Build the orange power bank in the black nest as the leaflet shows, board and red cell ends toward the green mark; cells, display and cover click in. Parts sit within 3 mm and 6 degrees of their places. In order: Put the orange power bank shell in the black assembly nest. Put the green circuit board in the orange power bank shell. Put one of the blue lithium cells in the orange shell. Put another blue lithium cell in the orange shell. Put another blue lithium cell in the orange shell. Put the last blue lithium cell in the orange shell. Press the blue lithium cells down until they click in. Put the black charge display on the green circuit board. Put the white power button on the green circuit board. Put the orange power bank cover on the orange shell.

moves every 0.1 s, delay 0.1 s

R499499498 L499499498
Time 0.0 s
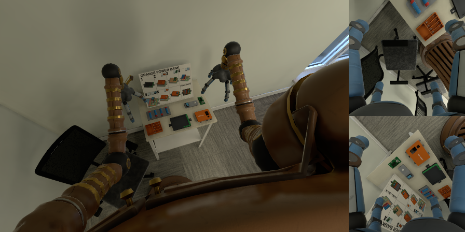C561 R570692413500600500407500463195t500390679i609500679m500609679r391500679e585655315 L424694377500600500593500537195t500610679i610500679m500390679r390500679e437658279

B503498496
B511492487
R501499500 B521484477
L502501503 B529478468
B534475463
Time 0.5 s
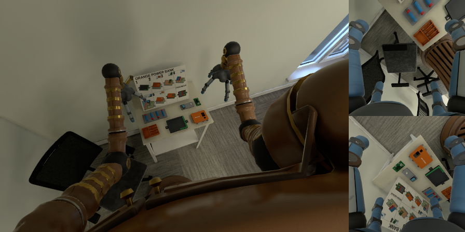C560 R570691415500600500407500463195t500390679i609500679m500609679r391500679e587655318 L425694379500600500593500537195t500610679i610500679m500390679r390500679e438658282

B534475463
B529478468
B521484476
B510492487
hold
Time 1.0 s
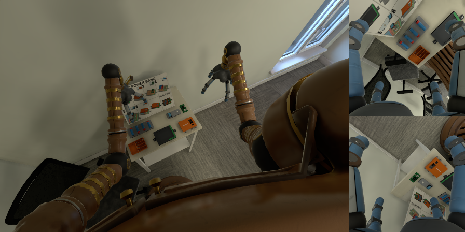C561 R569692411499600499407499463195t500390679i609500679m500609679r391500679e584656312 L424694375499600499593501537195t500610679i610500679m500390679r390500679e435658275

hold
hold
hold
hold
hold
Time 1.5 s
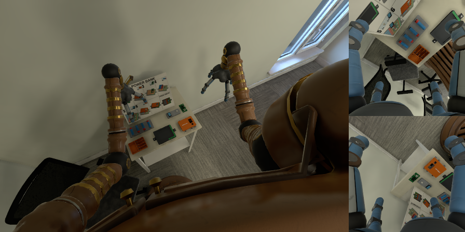C561 R570692414500600500407500463195t500390679i609500679m500609679r391500679e586655316 L425694378500600500593500537195t500610679i610500679m500390679r390500679e437658280

hold
hold
hold
L499501496t500499500i499500500m500501500r501500500
L500510492500503500500t500494500i494500500m500506500r506500500
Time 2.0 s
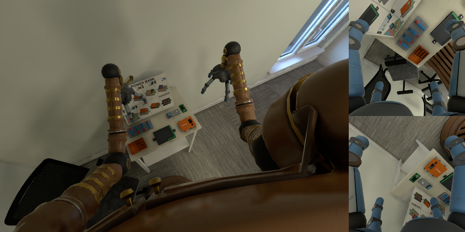C561 R570692413500600500407500463195t500390679i609500679m500609679r391500679e586655316 L424694377500600500593500537195t500609679i610500679m500390679r390500679e437658279

L501521486500507500500t500488500i488500500m500512500r512500500
L502532477501511500500t500489500i488500500m500512500r512500500
L502540470501513500500t500492500i489500500m500511500r511500500
L502544466500514500500t500495500i489500500m500511500r511500500
L502546466500514500500t500495500i490500500m500510500r509500500
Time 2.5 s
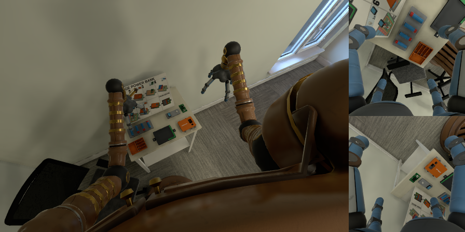C561 R570692413500600500407500463195t500390679i609500679m500609679r391500679e585655315 L425713364500600500599500517167t500595679i592500679m500408679r408500679e436666262

L502547467500514499500t500494500i496500500m500504500r504500500
L502546467500514499500t500493500i497500500m500503500r503500500
L502546467501514500500t500496501i488500501m500512501r512500501
L502546467501514500500t500502500i499500500m500501500r501500500
L502544468500514500500t500499500
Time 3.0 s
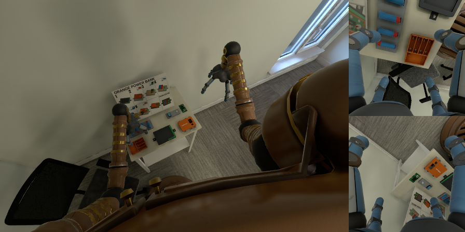C561 R570692413500600500407500463195t500390679i609500679m500609679r391500679e586655316 L427737348500600500600500491149t500587680i581500680m500419680r418500680e436671246

L502541470500513500500t500498499r495500499
L501532476501510500500
L501522483501507500500
L500510491
L500503496500501500500
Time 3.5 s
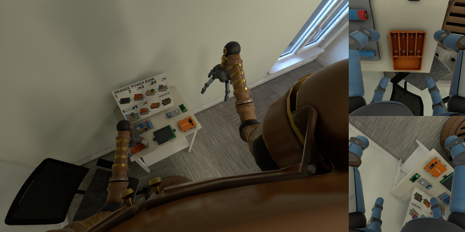C561 R570692414500600500407500463195t500390679i609500679m500609679r391500679e586655316 L428755336500600500596500472152t500586679i586500679m500414679r414500679e436673232

hold
hold
L499499499
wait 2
L499498498
hold
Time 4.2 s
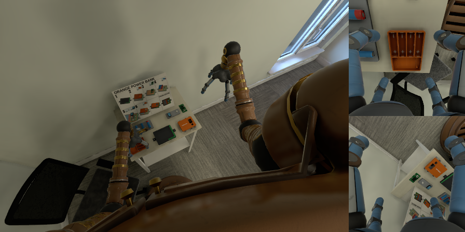C561 R570692414500600500407500463195t500390679i609500679m500609679r391500679e586655316 L428755336500600500596500472152t500586679i586500679m500414679r414500679e436673232

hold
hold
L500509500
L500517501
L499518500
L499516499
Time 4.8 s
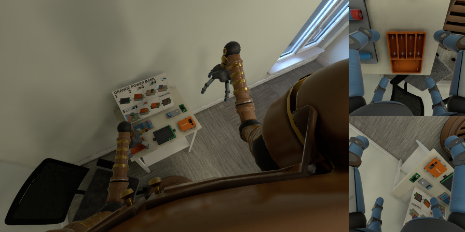C561 R570692414500600500407500463195t500390679i609500679m500609679r391500679e585655316 L428760336500600500596500472152t500586679i586500679m500414679r414500679e436673233

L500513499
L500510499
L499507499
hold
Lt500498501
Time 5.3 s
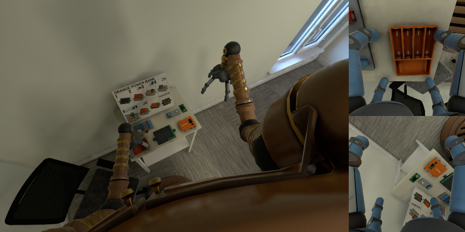C560 R570692414500600500407500463195t500390679i609500679m500609679r391500679e585655317 L428765337502600500596498471153t500587678i586500679m500414679r414500679e435673235

hold
L500503498
L500495498501499505500
L500486498501499506500t500497502
L501482499t500498501
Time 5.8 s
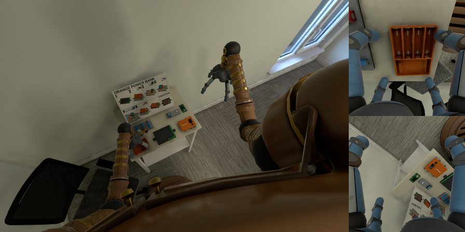C561 R570692414500600500407500463195t500390679i609500679m500609679r391500679e586655316 L428763336501600500596499472151t500586679i586500679m500414679r414500679e436673234

L502482498t500501500
L503484497501499501500
L505488497
L510498497500498500500
L514507496500497500500
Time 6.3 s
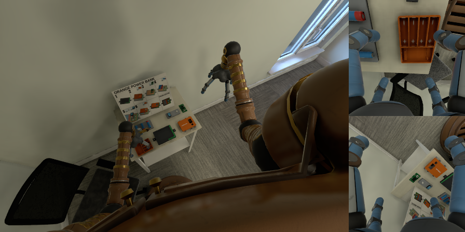C561 R570692414500600500407500463195t500390679i609500679m500609679r391500679e586655316 L430755336498600501596502473152t500586679i586500679m500414679r414500679e436673231

L509506497
L503502498
L500500499
hold
L499498499
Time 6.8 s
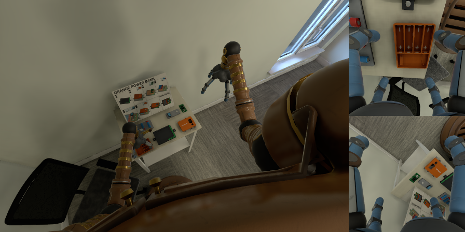C561 R570692414500600500407500463195t500390679i609500679m500609679r391500679e585655316 L434758335498600501597503475152t500586679i586500679m500414679r414500679e436673230

L499493499499500499500
L500488498499500498500
L504490498500500498500
L508496497
L511503497
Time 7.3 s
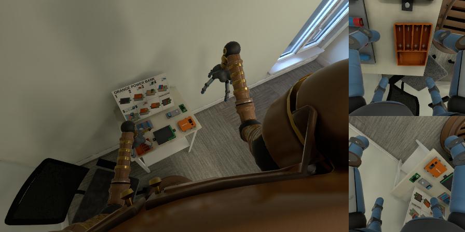C561 R570692414500600500407500463195t500390679i609500679m500609679r391500679e586655316 L434754334500600500597500475152t500586679i586500679m500414679r414500679e436673230

L512507497500501500500
L508505497
hold
hold
L499500499
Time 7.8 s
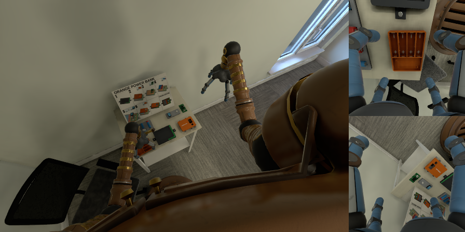C561 R570692414500600500407500463195t500390679i609500679m500609679r391500679e585655316 L439756334500600500597500474152t500586679i586500679m500414679r414500679e436673230

L500501499
L500508499
L500515499
L499517499
L499514499
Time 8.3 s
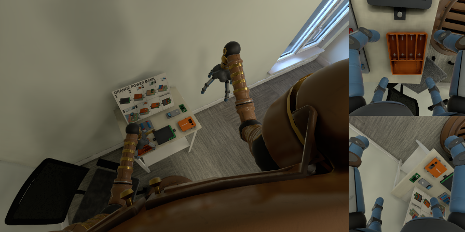C561 R570692414500600500407500463195t500390679i609500679m500609679r391500679e585655316 L439762334500600500597500474152t500586679i586500679m500414679r414500679e437673231

L499512499
L500509498
L500505498
hold
hold
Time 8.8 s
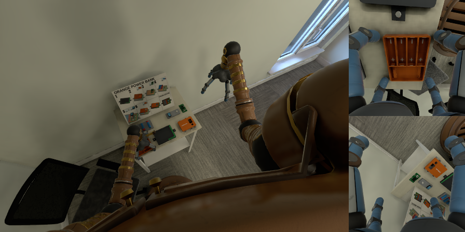C561 R570692414500600500407500463195t500390679i609500679m500609679r391500679e585655316 L439766334500600500597500474152t500586679i586500679m500414679r414500679e437673231

Lt500497500i498500500m500502500r503500500
Lt500495500i496500500m500504500r505500500
Li496500500m500504500r505500500
Li495500500m500504500r505500500
Lt500499500i495500500m500505500r505500500
Lt500499500i495500500r505500500
Lt500497500i495500500m500505500r505500500
Li495500500m500505500r505500500
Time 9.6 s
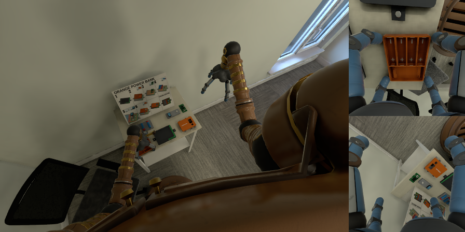C561 R570692414500600500407500463195t500390679i609500679m500609679r391500679e585655316 L439766334500600500597500474138t500580679i578500679m500422679r423500679e437673231

Lt500497500i495500500m500505500r501500500
Lt500497500i495500500m500499500
Lt500501500i499500500m499500500r501499500
Lt500498500i495500500m499506500r507499500
L499499499t500496500i492500500m499510500r510500500
L499497499
L500492500i493501500m499507500r508499500
L500482499t500496500r507497500
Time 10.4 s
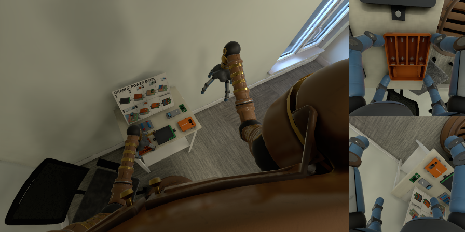C561 R570692414500600500407500463195t500390679i609500679m500609679r391500679e585655316 L439766334500600500597500474132t500577679i573499679m501426679r426502679e437673231

L500474500500502500500i495502500
L504472502500511500500i495503500m497506500
L509475505499523500500r507497500
L513485508499533500500
L516494510500539500500
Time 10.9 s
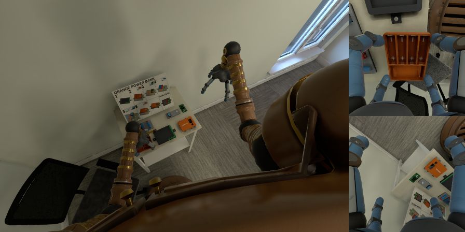C561 R570692414500600500407500463195t500390679i609500679m500609679r391500679e586655316 L442752336500600500587500451132t500577679i573499679m502426679r426502679e437673232

L519498511500543500500
L519498511500545499500
L518497512500545499500
L518499511500546500500i494504500m496506500r507496500
L519499511500546500500
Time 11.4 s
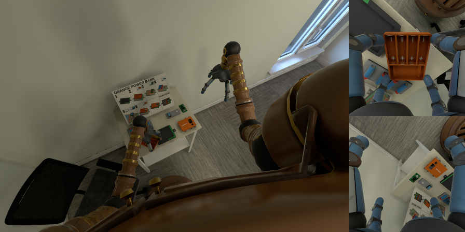C561 R570692413500600500407500463195t500390679i609500679m500609679r391500679e585655316 L452751342500600500519500402132t500577679i573499679m502426679r426502679e438672240

L519500510500545500500
L519500511501545499500
L519502511500546499500
L518503512500546500500
L518503512501546500500
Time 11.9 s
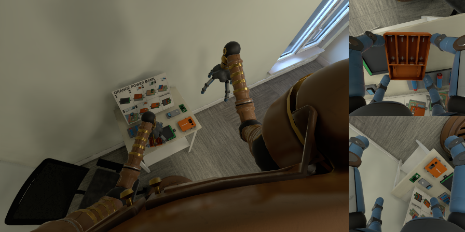C561 R570692413500600500407500463195t500390679i609500679m500609679r391500679e585655316 L463753349500600499435499424132t500577679i573500679m501426679r426501679e440670249

L518504511501545499500i495505499m495506499r507495499
L518505510500545499500
L518505511500544499500
L517505510501541500500
L513504507501532500500
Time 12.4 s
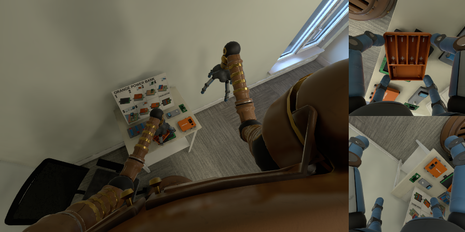C561 R570692413500600500407500463195t500390679i609500679m500609679r391500679e585655316 L474756356500600499400500502132t500577679i574500679m501426679r426501679e442667260

L508502505501522499500
L504500502501512499500
hold
hold
hold
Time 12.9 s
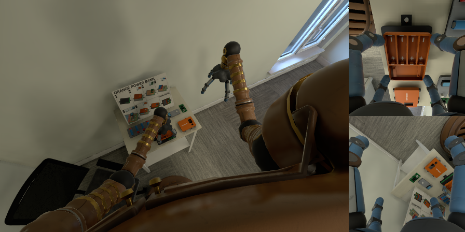C561 R570692413500600500407500463195t500390679i609500679m500609679r391500679e585655316 L477757358500600500405500531132t500577679i574500679m501426679r426501679e442666262

L502505500500499500500
L503510500500498500500
L502510500
L501508499
L500506498
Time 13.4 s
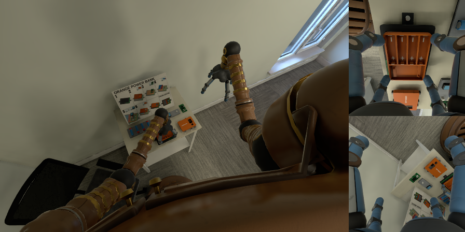C561 R570692413500600500407500463195t500390679i609500679m500609679r391500679e585655316 L478761359500600500404500530132t500577679i574500679m501426679r426501679e443665264

L500505499
L500503499
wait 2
Lt500497500i496503500m496504500r505496500
Lt500499500i499501500m499502500r502499500
Lt500501500i501500500m500499500r499500500
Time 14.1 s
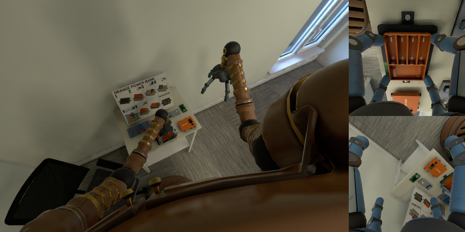C561 R570692413500600500407500463195t500390679i609500679m500609679r391500679e585655316 L478763359500600500404500530133t500578679i574499678m502425679r425502678e443665264

Lt500501500i501500500m500499500
L499499499t500502500i502501500m499498500r498499500
L499497499t500503500i503501500m499497500r497499500
L500494499t500506500i508501500m499492500r492499500e504499501
L500491499t500507500i510500500m499490500r490499500
L500485498t500503500i507500500m499493500r493499500
L499481499m499497500
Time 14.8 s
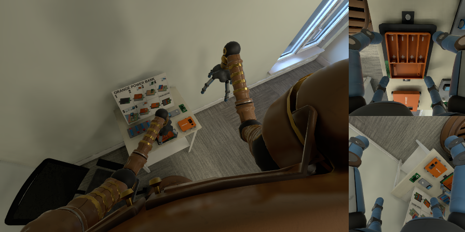C561 R570692413500600500407500463195t500390679i609500679m500609679r391500679e585655316 L479761359500600500404500530149t500585679i583500679m501416679r417501679e443666262

L499487499m499500500
hold
hold
L499499499
L500499499t500497499i496500500m500503500r504500500
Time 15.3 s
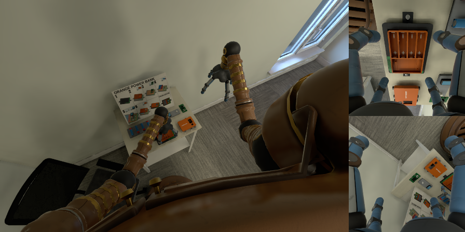C561 R570692413500600500407500463195t500390679i609500679m500609679r391500679e585655316 L478756359500600500404500530150t500585679i585500679m500415679r415500679e443666262

L503498500t500492499i491500500m500509500r509500500
L507497502500501500500t500489500i487500500m500512500r513500500
L508497503t500491500i487500500m500512500r513500500
L508497504t500494500i488500500m500512500r513500500
L509497504t500496500i488500500m500512500r512500500
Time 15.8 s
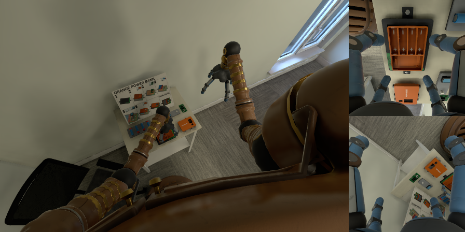C561 R570692413500600500407500463195t500390679i609500679m500609679r391500679e585655316 L481756360500600500405500530125t500573679i571500679m500428679r429500679e444665265

L509497503t500494500i488500500m500512500r512500500
L511498504t500489500i488500500m500512500r512500500
L513498506t500488500i488500500m500512500r512500500
L514498506t500488500i488500500m500512500r512500500
L514499506t500488500i488500500m500512500r511500500
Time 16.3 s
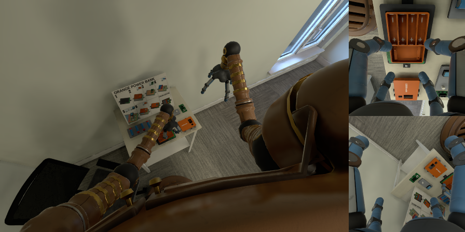C561 R570692413500600500407500463195t500390679i609500679m500609679r391500679e585655316 L488755364500600500405500530093t500559679i553500679m500446679r448500679e447662270

L514499507t500488500i488500500m500512500r511500500
L514499506t500488500i488500500m500512500r512500500
L511499504t500488500i488500500m500512500r512500500
L508500502500501500500t500488500i488500500m500512500r512500500
L507500502t500488500i488500500m500512500r512500500
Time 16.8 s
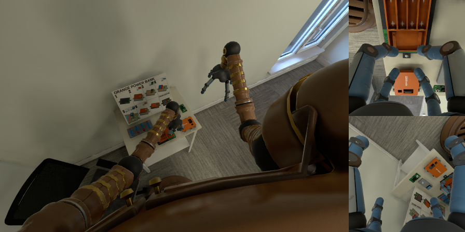C561 R569692413500600500407500463195t500390679i609500679m500609679r391500679e585655315 L495755367500600499405500531056t500540679i535500679m500464679r465500679e451658276

L507500503t500488500i495500500m500506500r505500500
L506500503t500495500i495500500m500506500r505500500
L506500502t500495500
L504500500t500497499i494500498m500506498r506500498
Lt500491496i486500493m500514493r514500493
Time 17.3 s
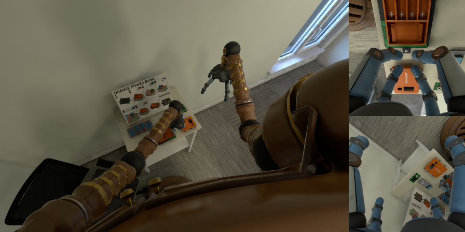C561 R569692413500600500407500463195t500390679i609500679m500609679r391500679e585655315 L499756369500600499405500531032t500527679i525500679m500475679r475500679e454656280

Lt500499499i498500499m500502499r502500499
Lt500501501i505500502m500496502r496500502
L499501499
L499510499
L499518499
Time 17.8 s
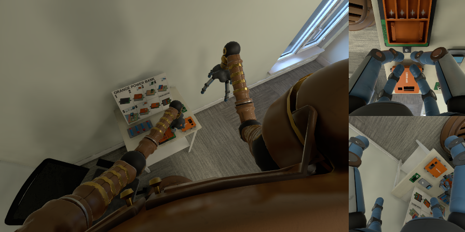C561 R569692413500600500407500463195t500390679i609500679m500609679r391500679e585655316 L499757369500600499405500531029t500525678i524500678m500477678r476500678e454655281

L498515498
L496508497m500499500
L494503496501500499500
L494500495
L496499496
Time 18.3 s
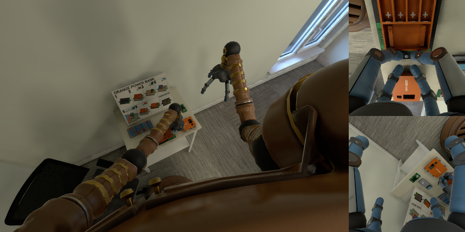C561 R569692413500600500407500463195t500390679i609500679m500609679r391500679e585655315 L497763368500600500405500531030t500525679i525500679m500475679r476500679e453656280

L499499498
L503496501
L505491502
L504483501
L501479499
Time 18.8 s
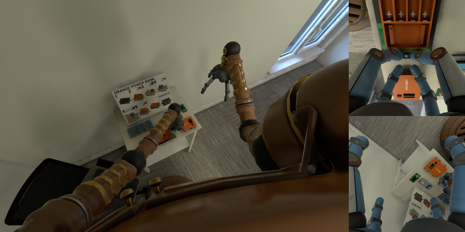C561 R569692413500600500407500463195t500390679i609500679m500609679r391500679e585655315 L498761369500600500405500531030t500525678i525500679m500475679r476500679e454656280

L499486498
L499495498
hold
hold
hold
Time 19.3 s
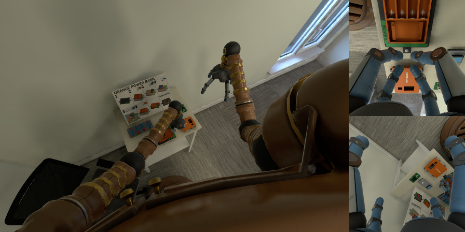C561 R569692413500600500407500463195t500390679i609500679m500609679r391500679e585655316 L499756369500600500405500531030t500525678i525500679m500475679r476500679e453657279

L499499498
Ri503500499r497500499
Ri512500495r488500495
Ri521500490r479500490
Ri524500487r476500487
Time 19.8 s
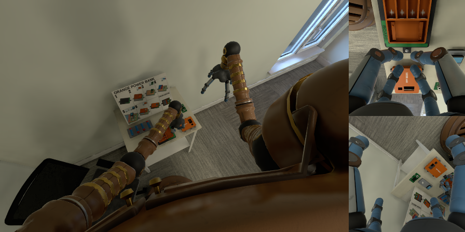C561 R569692413500600500407500463195t500390679i613500678m500609679r387500678e585655316 L499756369500600500405500531030t500525678i525500679m500475679r476500679e453657279

Ri520500487r480500487
Ri515500488r485500489
Ri511500492r489500492
hold
hold
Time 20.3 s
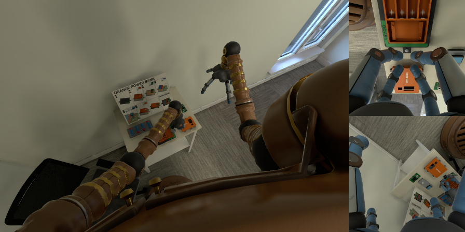C561 R569692413500600500407500463195t500390679i644500658m500609679r355500658e585655315 L499756369500600500405500531030t500525678i525500679m500475679r476500679e453657279

R496504496t500505500m500495500 L489498492
R493509493499500499500t500511500m500489500 L477496484
R492511491499499499500t500512500m500489500 L465495476
R491512491499499499500t500509500m500489500 L457494471
R489516490499499499500t500506500m500489500 L453494468
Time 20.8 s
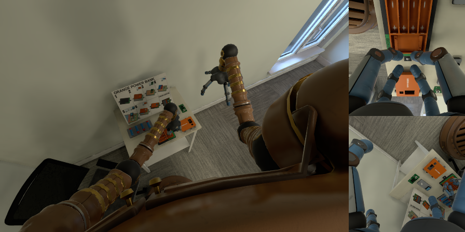C561 R567696411501600499407500463179t500401679i646500657m500599679r355500658e583657313 L489754363501600500405501531030t500525678i525500679m500475679r476500679e447663269

R488519489498499499500t500505500m500489500 L452494468
R487522488498499499500t500505500m500489500 L452495468
R487522488498499499500t500507500m500489500 L452495468
R487522487498499499500t500508500m500489500 L452494468
R486522487498499499500t500508500m500489500 L452494468
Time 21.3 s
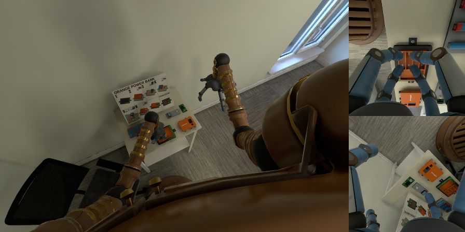C561 R560708405503600494408500461149t500412679i646500657m500581679r355500658e578661308 L461751345501600501405501531030t500525678i525500679m500475679r476500679e438672240

R486522487498499499500t500508500m500489500 L452494467
R486522487498499499500t500508500m500489500 L451494467
R486522487498499499500t500508500m500488500 L451494467
R486523487498499499500t500508500m500488500 L452494468
R486522487498499499500t500508500m500488500 L452494468
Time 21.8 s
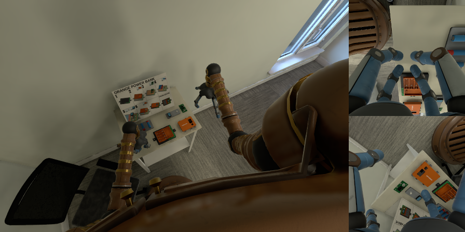C561 R553722399504599490409500459118t500425679i646500657m500564679r355500658e572665304 L435747327501600501405501531030t500525678i525500679m500475679r476500679e438674221

R486522487497499498500t500511500m500487500 L452494468
R486522487t500512500m500487499 L454494468
R486522488498499499500t500512500m500487494 L457494471
R486522487498499499500t500513500m500487489 L466495477
R486522487498499499500t500513500m500489487 L477497484
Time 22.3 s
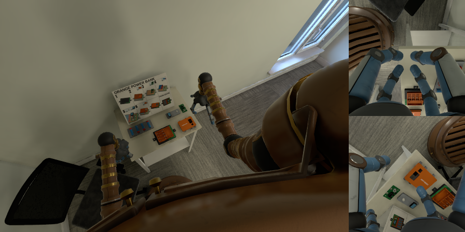C561 R546735392507599485410500457081t500443679i646500657m500543675r355500658e567667302 L410744311501600500405501531030t500525678i525500679m500475679r476500679e440673211

R487522487498499499500t500513494m500489489 L488498492
R488521488498499499500t500513489m500489494 L496500497
R487521488498499499500t500511487m500490498
R488520489t500511490m500493500e498500502 L500499499500500501500
R491516491499500499500t500510494m500495500e499500502
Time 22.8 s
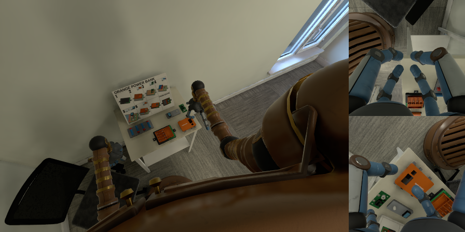C561 R539748386510598480410500456043t500464667i646500657m500526663r355500658e564667301 L405743308501600500405500531030t500525678i525500679m500475679r476500679e440673210

R493511492499500499500m500495500e498500502
R493509493499499500500t500505499
R494508494t500504500 L500500499
R497505496t500504500
R499501498500500500500t500506500
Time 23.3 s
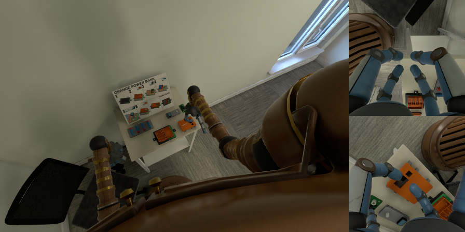C561 R535754382511597479411500455026t500475663i646500657m500521663r355500658e563668301 L405743308500600500405500531030t500525678i525500679m500475679r476500679e440673210

Rt500503498i499500501m500495497r500500499
Rt500502500i500500501m500500499r499500499
Rt500501500m500501500r497500498
Rt500501501r495500496
Rm500501501r498500498
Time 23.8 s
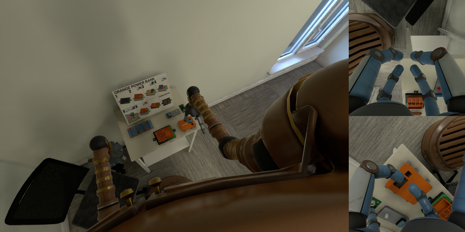C561 R535754382511597479411500455021t500479662i646500658m500520662r355500659e563668301 L405743308500600500405500531030t500525678i525500679m500475679r476500679e440673210

R500498499i501500499 L501500499
hold
Rr498500498
Rr497500497
hold
R500503499
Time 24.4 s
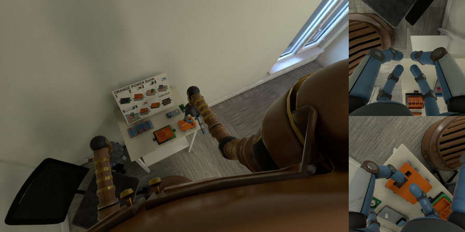C561 R535754382511597479411500455021t500480663i645500659m500520663r356500660e563668301 L406743308500600500405500531030t500525678i525500679m500475679r476500679e440673210

R500510500
R500512501
R500510501
R500508500
R500506499
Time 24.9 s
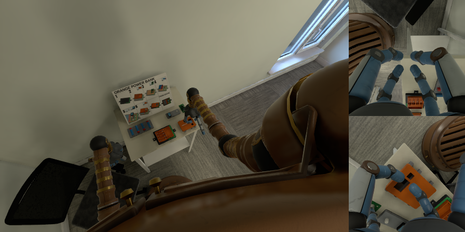C561 R535760383511597478411500455021t500480663i645500659m500520663r357500660e563667303 L406743308500600500405500531030t500525678i525500679m500475679r476500679e440673210

R504504498500499500500
R510502496500496500500
R515501494500494499500
R518501493499494499500
R518500493499494499500r498499498
